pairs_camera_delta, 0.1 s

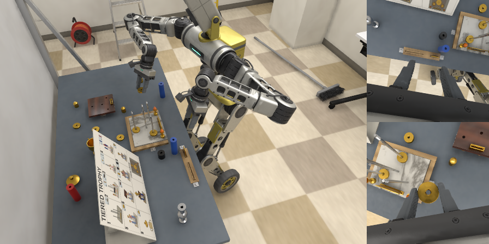R -223 -176 1456, -26 86 45, -73 -48 49, 39. L 26 -7 1119, -25 71 66, -24 -70 67, 50. Base. Camera 1106, -4 -68 -73

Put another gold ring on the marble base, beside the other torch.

R: position x=+16 y=+15 z=-46 rotation rx=+0.3 ry=+5.1 rz=+5.5 grip=-10 | L: position x=+0 y=+0 z=+0 rotation rx=+0.1 ry=+0.0 rz=+0.0 | base forward=+0 left=+0 turn_left=+0.0
